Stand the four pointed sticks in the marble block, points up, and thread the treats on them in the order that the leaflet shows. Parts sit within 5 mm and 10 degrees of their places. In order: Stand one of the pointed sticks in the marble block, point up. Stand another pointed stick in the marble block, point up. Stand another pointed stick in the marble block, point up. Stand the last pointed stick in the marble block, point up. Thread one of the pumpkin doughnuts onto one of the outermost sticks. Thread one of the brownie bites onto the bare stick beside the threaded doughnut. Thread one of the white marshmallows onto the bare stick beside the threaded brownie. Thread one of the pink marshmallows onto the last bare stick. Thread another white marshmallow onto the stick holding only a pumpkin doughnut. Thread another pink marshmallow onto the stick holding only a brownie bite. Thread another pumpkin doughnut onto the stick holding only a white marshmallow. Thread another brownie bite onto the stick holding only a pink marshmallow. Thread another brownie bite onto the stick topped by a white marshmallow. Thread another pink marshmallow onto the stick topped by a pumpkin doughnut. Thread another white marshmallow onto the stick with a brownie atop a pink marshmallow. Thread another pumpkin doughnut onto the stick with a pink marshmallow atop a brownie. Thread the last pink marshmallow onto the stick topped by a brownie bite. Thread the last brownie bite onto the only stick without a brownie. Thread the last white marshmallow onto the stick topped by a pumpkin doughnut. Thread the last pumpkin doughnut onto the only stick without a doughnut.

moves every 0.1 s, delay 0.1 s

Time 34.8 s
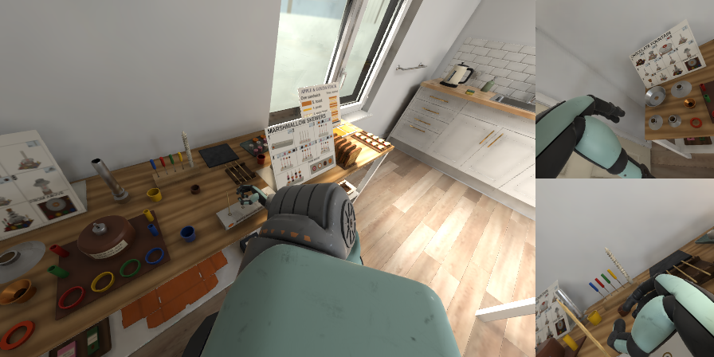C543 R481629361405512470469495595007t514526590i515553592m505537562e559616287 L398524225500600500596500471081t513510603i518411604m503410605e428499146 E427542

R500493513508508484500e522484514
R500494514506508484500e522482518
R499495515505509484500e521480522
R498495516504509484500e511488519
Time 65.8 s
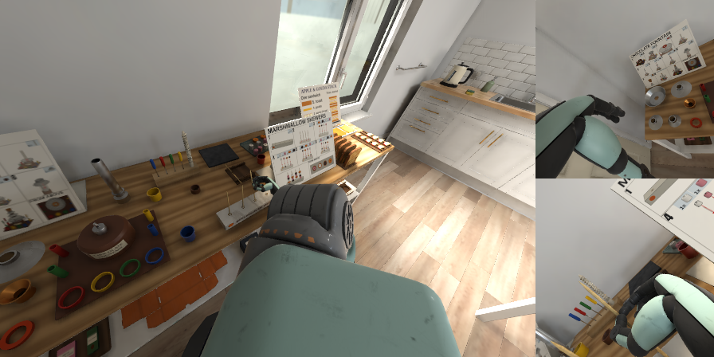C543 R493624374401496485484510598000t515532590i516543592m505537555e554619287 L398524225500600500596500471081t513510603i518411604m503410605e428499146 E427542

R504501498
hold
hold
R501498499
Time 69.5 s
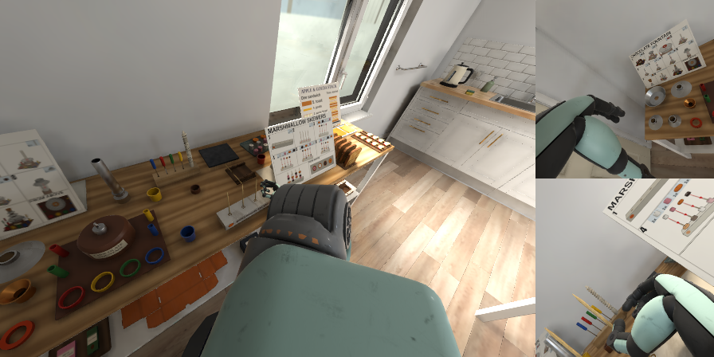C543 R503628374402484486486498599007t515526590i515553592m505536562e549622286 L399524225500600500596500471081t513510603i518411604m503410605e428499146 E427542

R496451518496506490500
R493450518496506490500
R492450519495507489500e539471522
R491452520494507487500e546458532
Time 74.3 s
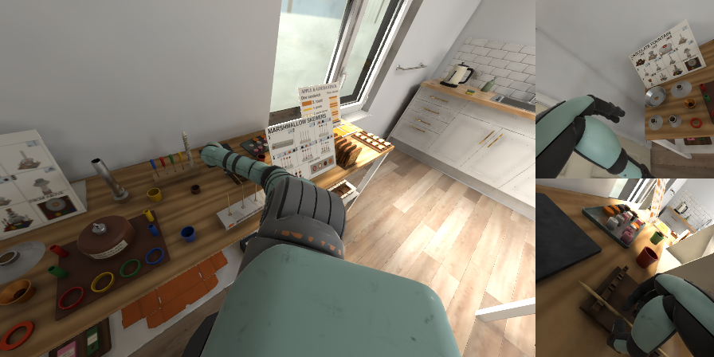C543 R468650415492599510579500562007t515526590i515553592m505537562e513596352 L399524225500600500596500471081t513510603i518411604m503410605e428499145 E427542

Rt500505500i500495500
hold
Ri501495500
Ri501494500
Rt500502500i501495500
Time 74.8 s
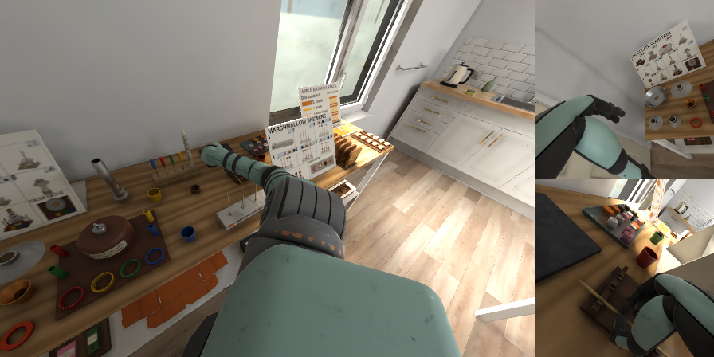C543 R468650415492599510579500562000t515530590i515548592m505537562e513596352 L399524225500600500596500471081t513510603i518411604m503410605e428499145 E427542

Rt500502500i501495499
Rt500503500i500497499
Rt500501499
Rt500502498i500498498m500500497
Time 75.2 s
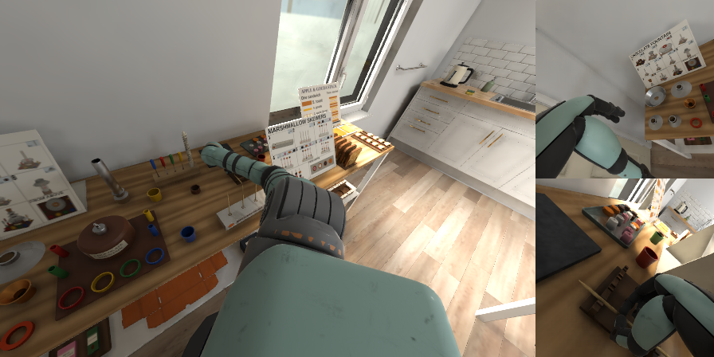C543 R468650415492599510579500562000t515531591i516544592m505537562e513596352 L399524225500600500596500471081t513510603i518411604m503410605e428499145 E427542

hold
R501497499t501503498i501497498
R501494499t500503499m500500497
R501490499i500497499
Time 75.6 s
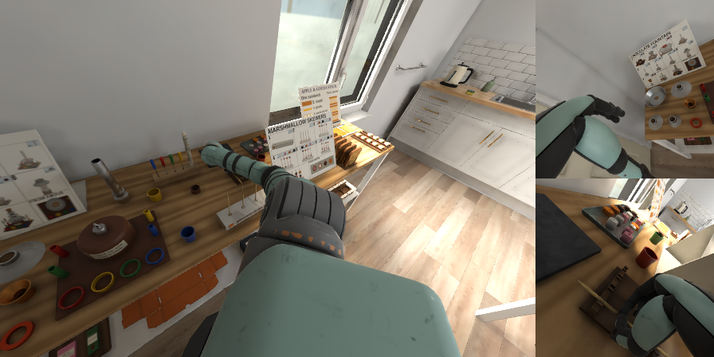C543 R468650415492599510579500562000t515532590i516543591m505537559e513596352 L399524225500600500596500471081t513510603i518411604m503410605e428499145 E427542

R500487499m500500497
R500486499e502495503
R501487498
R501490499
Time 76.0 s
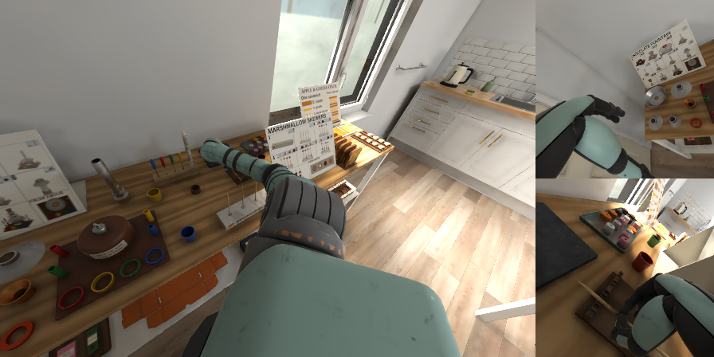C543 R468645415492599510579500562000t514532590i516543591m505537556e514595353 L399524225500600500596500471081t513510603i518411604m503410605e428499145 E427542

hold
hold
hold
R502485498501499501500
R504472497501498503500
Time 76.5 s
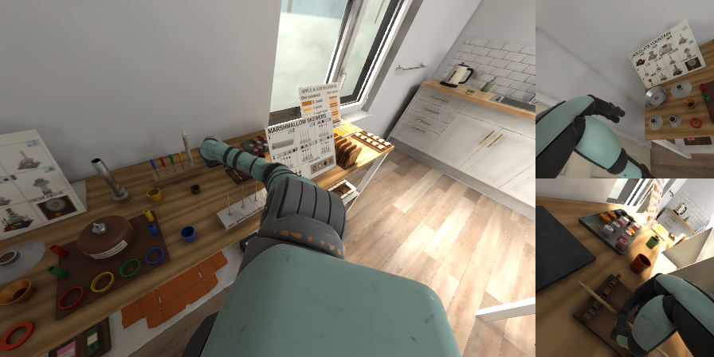C543 R468643415492599510579500562000t514532590i516543591m505537556e514594353 L399524225500600500596500471081t513510603i518411604m503410605e428499145 E427542

R508467494502495507500
R512466491504492511500
R514465490505490514500
R514465491504490514500
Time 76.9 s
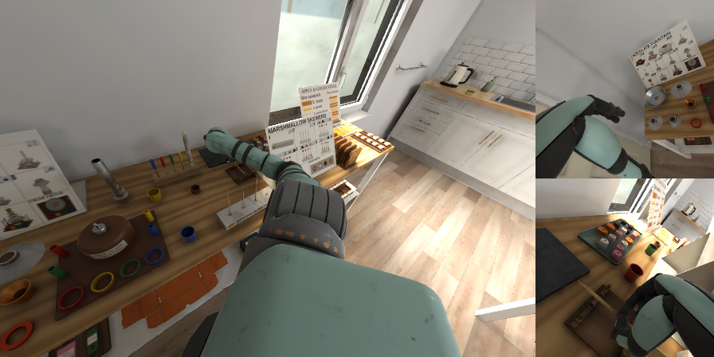C544 R471631413481597513574506567000t514532590i516543592m505537556e527592354 L399524225500600500596500471081t513510603i518411604m503410605e428499145 E427542

R513466490504490514500
R513466490505490514500
R513466491505489514500
R513466491504489514500
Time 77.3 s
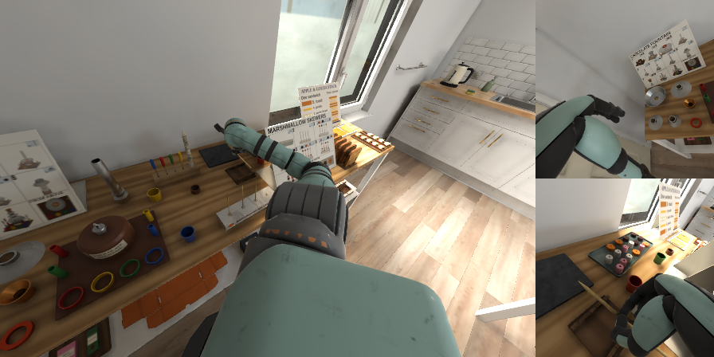C543 R476616410459590515560515579000t514532590i516543592m505537556e545588350 L399524225500600500596500471081t513510603i518411604m503410605e428499145 E427542

R514466491504490514500
R514466491505490514500
R514467491505490515500
R514468491505490515500
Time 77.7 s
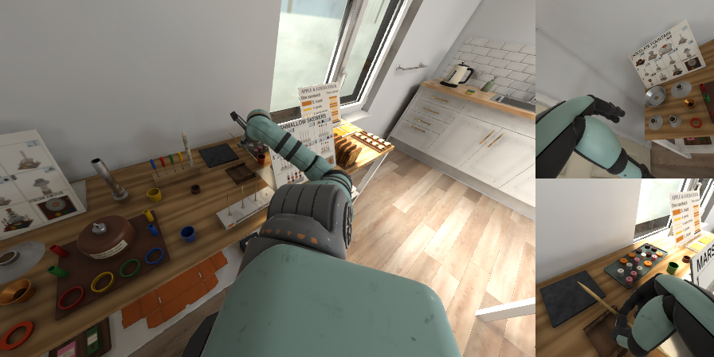C543 R481601406439578512543520588000t514532590i516543592m505537556e557589343 L399524225500600500596500471081t513510603i518411604m503410605e428499145 E427542

R514473491505490515500
R515479490505491515500
R517487489506493516500
R518495488506494517500
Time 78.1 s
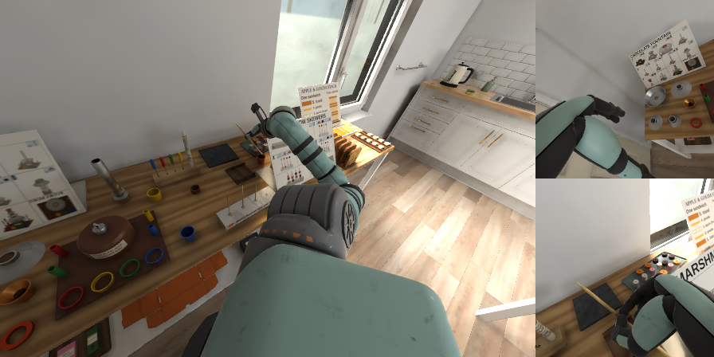C543 R486589402422562507525521595000t514532590i516543592m505537556e564593333 L398524225500600500596500471081t513510603i518411604m503410605e428499146 E427542

R519505486506495517500
R520513485506497517500
R520522485506499518500
R521529484506500518500
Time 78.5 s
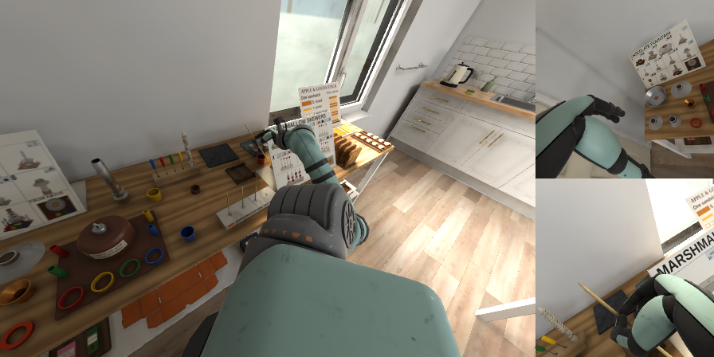C543 R494590397409540506514517598000t514532590i516543592m505537556e565606315 L398524225500600500596500471081t513510603i518411604m503410605e428499146 E427542

R521534484506501517500e478528448
R521536484506501517500e473524454
R521538484506501517500e471519461
R519537485505501515500e471515470
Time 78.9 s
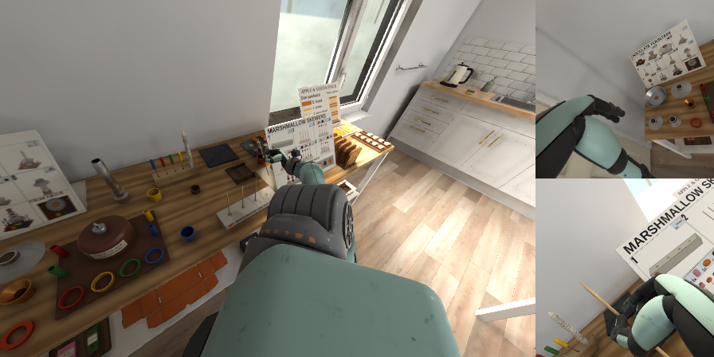C543 R503604390401513510511511599000t514532590i516543592m505537556e556618293 L398524225500600500596500471081t513510603i518411604m503410605e428499146 E427542

R512533490503501510500
R505527495502500505500
R502515498
R501504499
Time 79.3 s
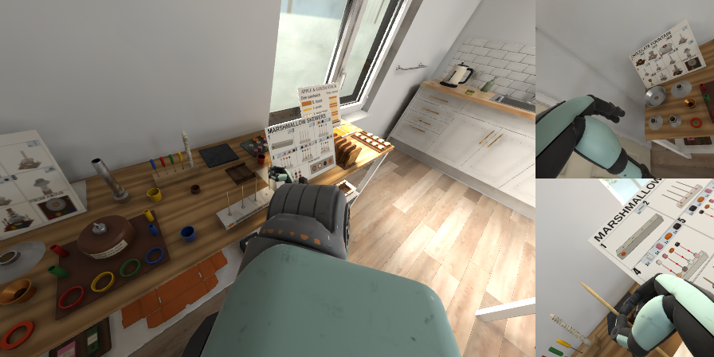C543 R508619386401496511511507599000t514532590i516543592m505537556e545623285 L398524225500600500596500471081t513510603i518411604m503410605e428499146 E427542

hold
hold
hold
hold
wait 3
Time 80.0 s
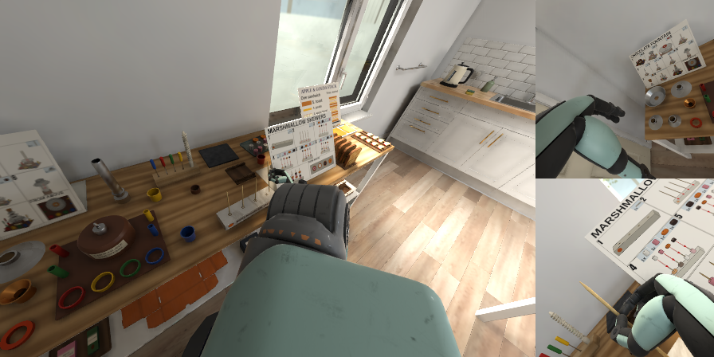C543 R508620386401497511511507599000t514532590i516543592m505537556e545623285 L398524225500600500596500471081t513510603i518411604m503410605e428499146 E427542

R501499501
hold
hold
hold
R498501497
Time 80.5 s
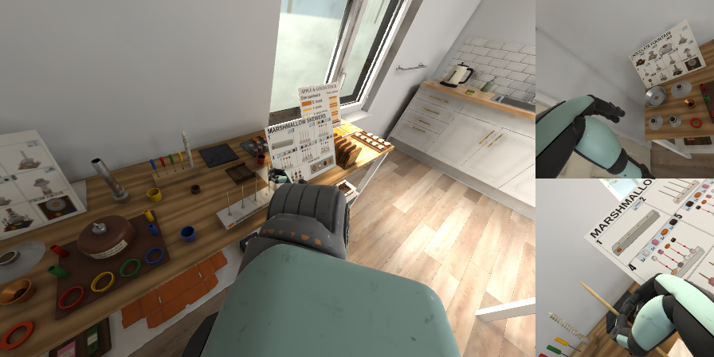C543 R508620386401497511511507599000t514532590i516543592m505537556e545623285 L398524225500600500596500471081t513510603i518411604m503410605e428499146 E427542

R496503495e501499495
R496503495e504498495
R497503496e504498496
R498502497e504498498
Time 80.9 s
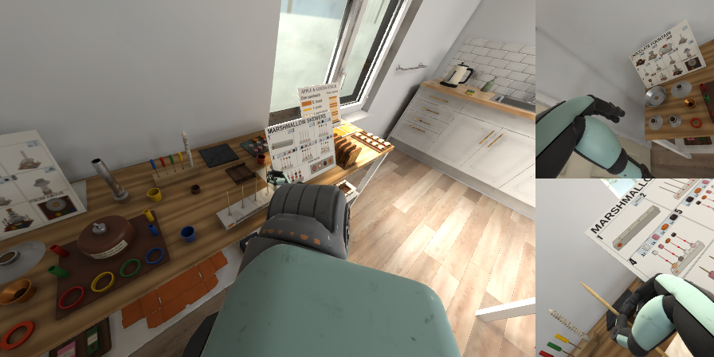C543 R507622385401497511511507599000t514532590i516543592m505537556e545623284 L398524225500600500596500471081t513510603i518411604m503410605e428499146 E427542

R499501499e505498499
R499501500e506498501
R499501501e505498501
R500501501
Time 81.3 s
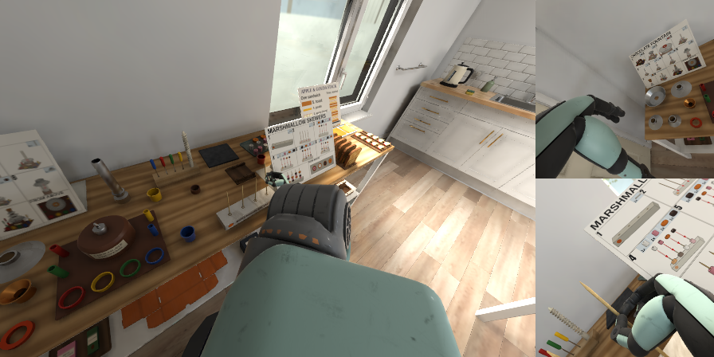C543 R506623384401497511511507599000t514532590i516543592m505537556e547622283 L398524225500600500596500471081t513510603i518411604m503410605e428499146 E427542

R499501501
R499501501
hold
R502501499
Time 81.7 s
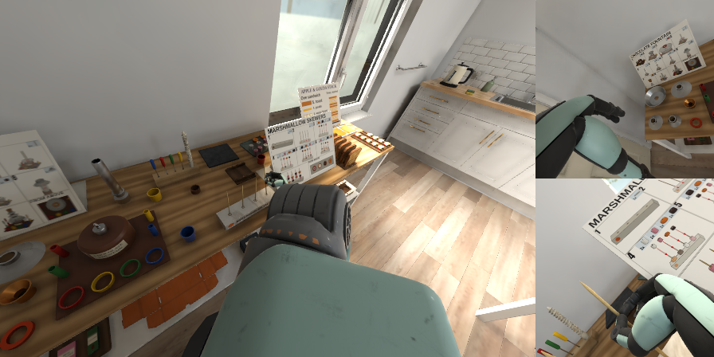C543 R505625385401497511511507599000t514532590i516543592m505537556e547622284 L398524225500600500596500471081t513510603i518411604m503410605e428499146 E427542

R503501497e505498497
R502500497
hold
Rt501503498i500498499
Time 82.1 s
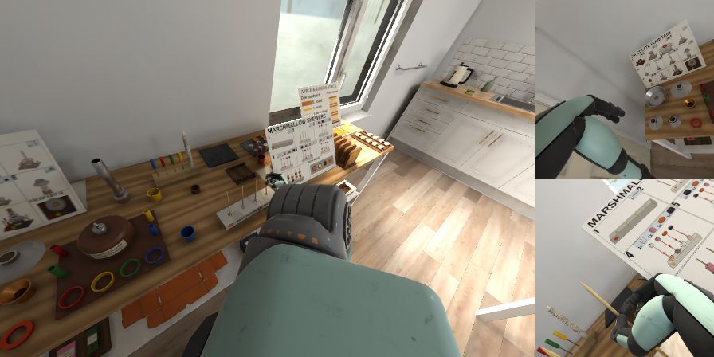C543 R506625384401496511511507599000t514532590i516543592m505537556e549622284 L398524225500600500596500471081t513510603i518411604m503410605e428499146 E427542

hold
hold
R502500499501500501500
R503500498502501502500e499500498
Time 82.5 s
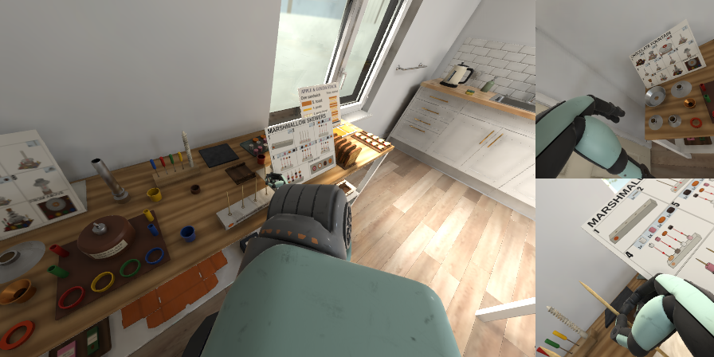C543 R506625384401496511511507599000t515532590i516543592m505537556e549622284 L398524225500600500596500471081t513510603i518411604m503410605e428499146 E427542

R503501497503501503500e500500498
R503501497503500503500
R503501498503500503500e499501500
R502501498503500503500
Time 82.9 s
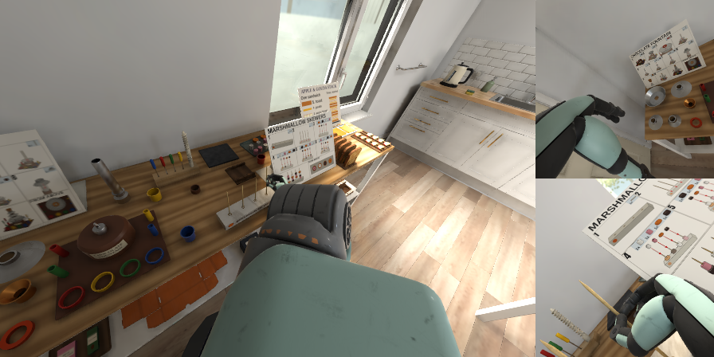C543 R507626383401492512511503599000t515532590i516543592m505537556e548622283 L398524225500600500596500471081t513510603i518411604m503410605e428499146 E427542

R502501497503500503500e499500500
R503501498503500503500
R503502498503500503500e499500501
R502504497503500503500
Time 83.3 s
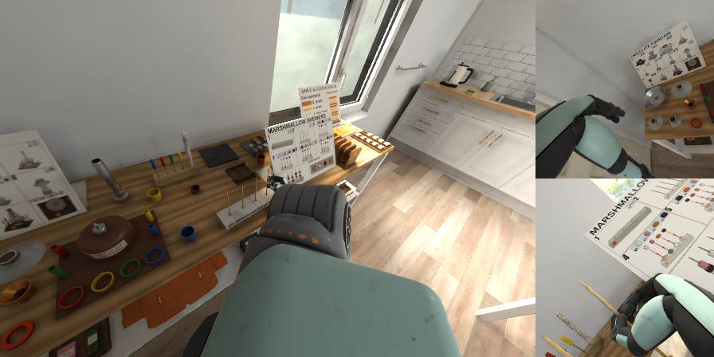C543 R508627383401487511511499599000t515532590i516543592m505537556e547622283 L398524225500600500596500471081t513510603i518411604m503410605e428499146 E427542

R502506498503500504500e497502502
R502508498503500504500e497502504
R502506499
R501501499
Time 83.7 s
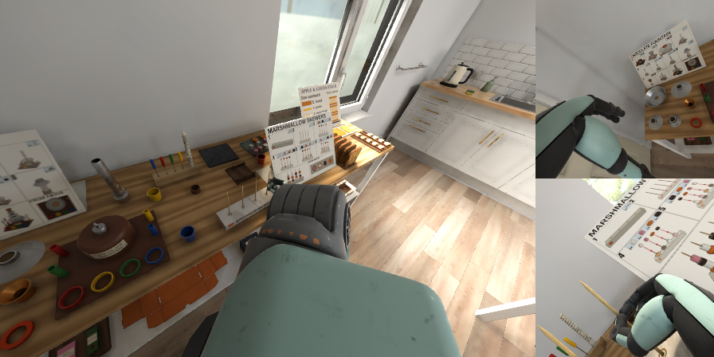C543 R509630382402481511512496599000t516532590i516543592m505537556e546623284 L398524225500600500596500471081t513510603i518411604m503410605e428499146 E427542

hold
hold
Rt499502499i500499500
Rt500501500
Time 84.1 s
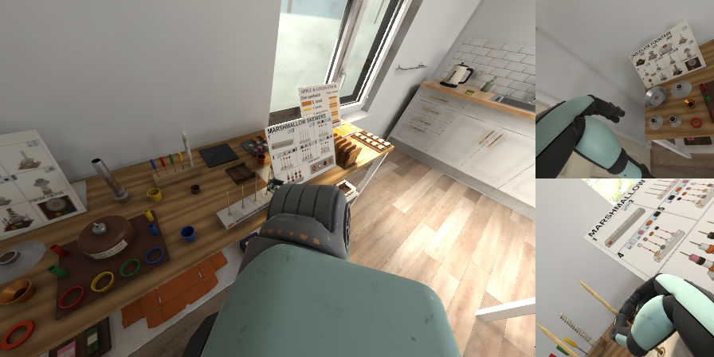C543 R509630382402481511512496599000t516532590i516543592m505537556e546623284 L398524225500600500596500471081t513510603i518411604m503410605e428499146 E427542

Rt500499500i500501500
Rt500498500
Rt500497500i500502500
Rt500495500i499507500m500500501
Rt500495500i499509500m500500504
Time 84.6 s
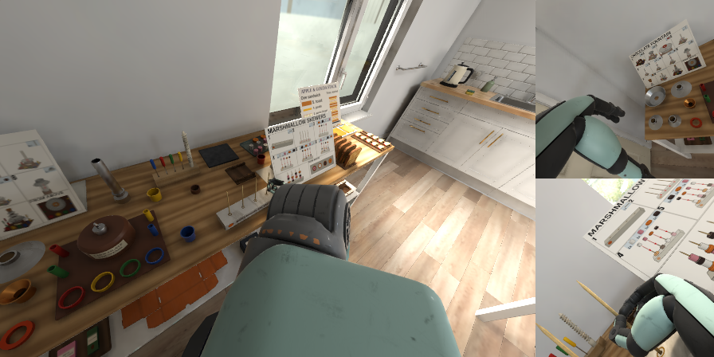C543 R509630382402482511512496599000t516530590i516544592m505537556e546623284 L398524225500600500596500471081t513510603i518411604m503410605e428499146 E427542

Rt499497500
Rm500500504
Rm500500503
R503498499
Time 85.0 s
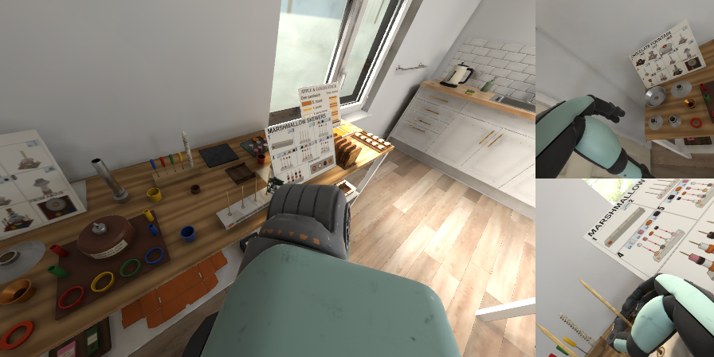C543 R509630382402482511512496599006t515526590i515553592m505536560e546623284 L398524225500600500596500471081t513510603i518411604m503410605e428499146 E427542

R513497498
R523493494500499499500
R521478486500496496500
R512462479500493494500
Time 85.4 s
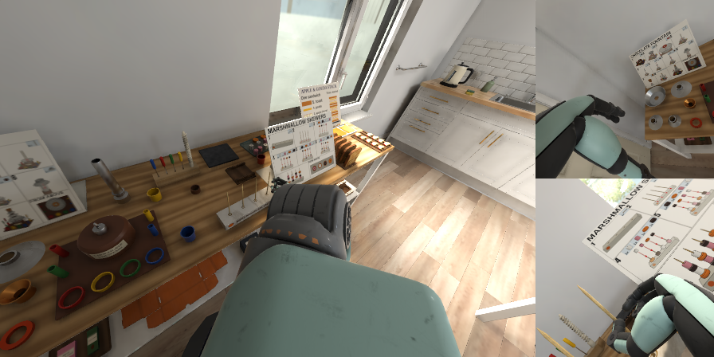C543 R514629380402482510511496599007t515526590i515553592m505536562e549622283 L398524225500600500596500471081t513510603i518411604m503410605e428499146 E427542

R503453477500490493500
R495452478500489492500
R482455483500488490500
R470459490500487489500
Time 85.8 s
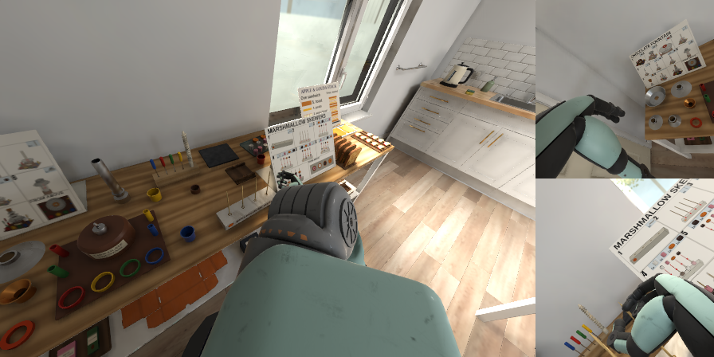C543 R516612371400494497498496600007t515526590i515553592m505536562e563612277 L398524225500600500596500471081t513510603i518411604m503410605e428499146 E427542

R461466496500487490500
R455473501500487490500
R451478503500487490500
R449481504500488490500
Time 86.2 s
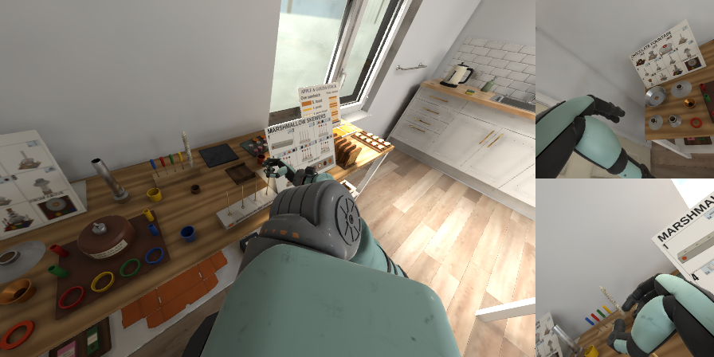C543 R500598368403510478478498598007t515526590i515553592m505536562e575602288 L398524225500600500596500471081t513510603i518411604m503410605e428499146 E427542

R447485504500488489500
R446489504500488489500
R447493504500488490500
R447495504500489490500
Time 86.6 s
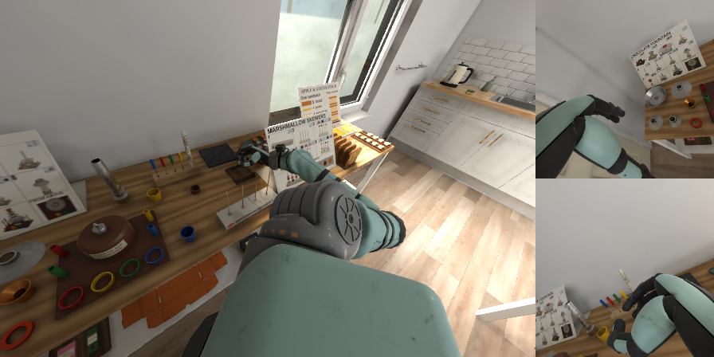C543 R477592369412525460460504591007t515526590i515553592m505536562e578590315 L398524225500600500596500471081t513510603i518411604m503410605e428499146 E427542

R446496504500489489500
R446497504500489489500
R451497503500490490500
R460496503501491492500
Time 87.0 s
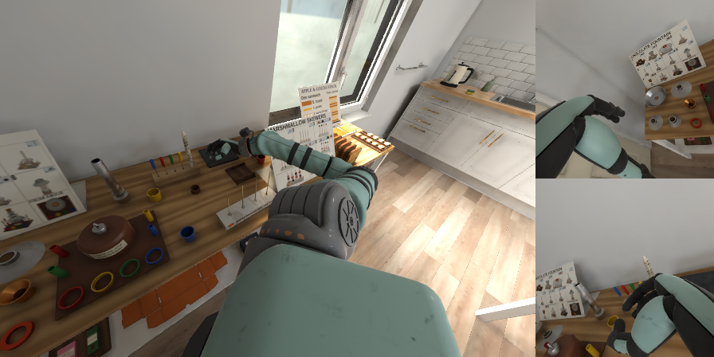C543 R454592370425537445445512583007t515526590i515553592m505536562e565578342 L398524225500600500596500471081t513510603i518411604m503410605e428499146 E427542

R477496502501495495500
hold
hold
hold
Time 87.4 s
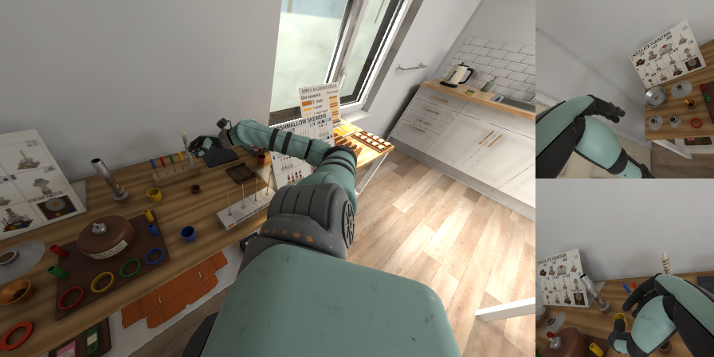C544 R443592371434543439439517578007t515526590i515553592m505536562e556573351 L399524225500600500596500471081t513510603i518411604m503410605e428499145 E427542

hold
hold
R499498499
hold
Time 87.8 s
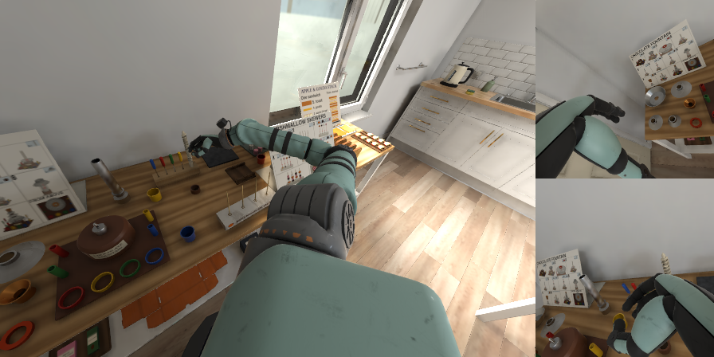C543 R443592371433543439439516578007t515526590i515553592m505536562e555573352 L399524225500600500596500471081t513510603i518411604m503410605e428499145 E427542

hold
hold
R500498499
R497498499501500501500
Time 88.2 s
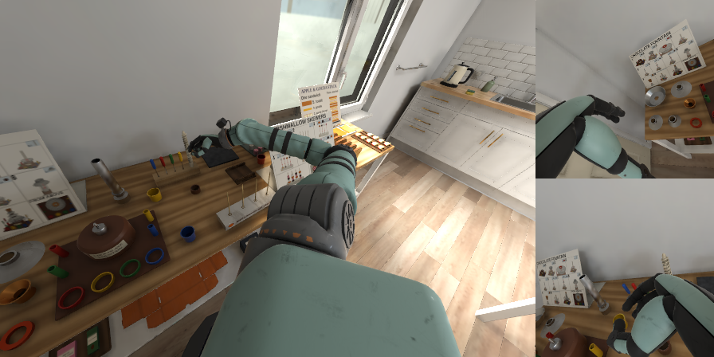C543 R443592371433543439439516578007t515526590i515553592m505536562e555572352 L399524225500600500596500471081t513510603i518411604m503410605e428499145 E427542

R493498499504500503500
R488498499506500505500
R482497499508500506500
R477495498511499508500
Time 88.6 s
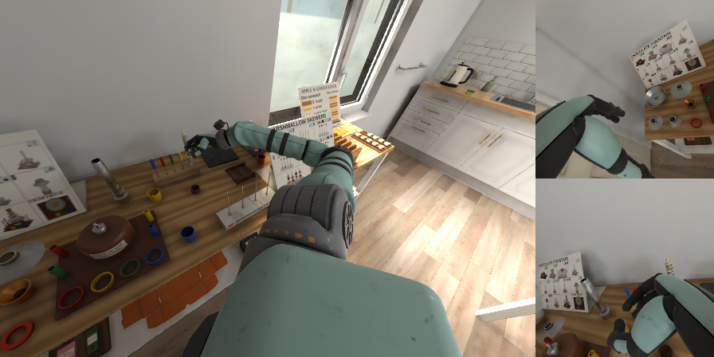C543 R439592371432543441439510578007t515526590i515553592m505536562e553574352 L399524225500600500596500471081t513510603i518411604m503410605e428499145 E427542

R471493496514499510500e480510506
R466490493516498512500e476510507
R462485489518497514500e471512507
R457480483521497517500e466512507
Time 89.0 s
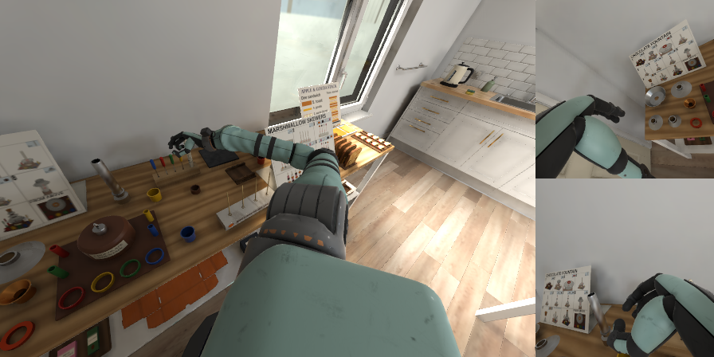C543 R426590370427544448437485576007t515526590i515553592m505536562e544579355 L399524225500600500596500471081t513510603i518411604m503410605e428499145 E427542

R454473475524495519500e461510507
R453466466526493522500e457508507
R453460456528492525500e452504506
R456454445530491527500
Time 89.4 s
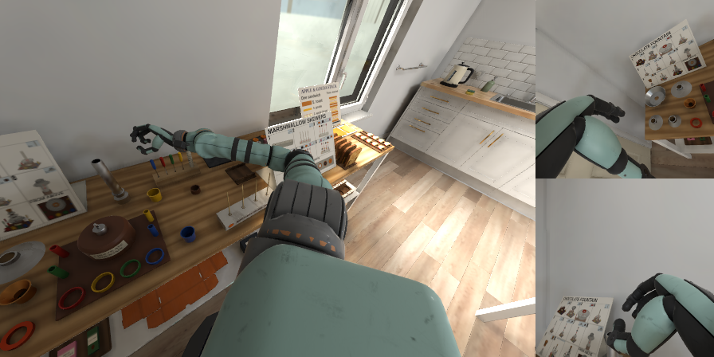C543 R406579360419538456442444559007t515526590i515553592m505536562e527583358 L399524225500600500596500471081t513510603i518411604m503410605e428499145 E427542

R462449431532487530500
R471448420534485533500
R483449412535482535500
R495454405536479537500
